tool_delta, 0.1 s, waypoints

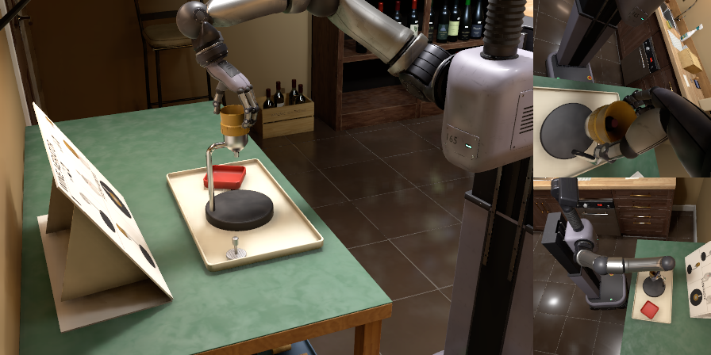R -77 431 1142, -13 99 7, 87 15 -46, 67, tips 13 0 104, 18 79 105, 3 79 105, -11 78 103. Base. Camera 666, -1 45 89, 100 3 0

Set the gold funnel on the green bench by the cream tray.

R501502500499510571498t500501500i500499500m500499500r500500500 B500500500
